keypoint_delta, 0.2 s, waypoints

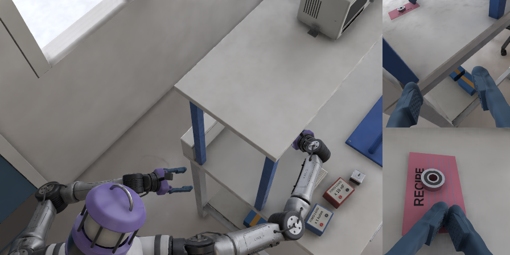R 311 1530 810, -34 58 74, 91 0 41, 0. L -107 1450 572, 81 52 27, 31 1 -95, 60. Camera 1549, -5 88 48, 100 6 0

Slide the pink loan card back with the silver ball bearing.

R507512513512502505513502503 L501501502501501499501501499
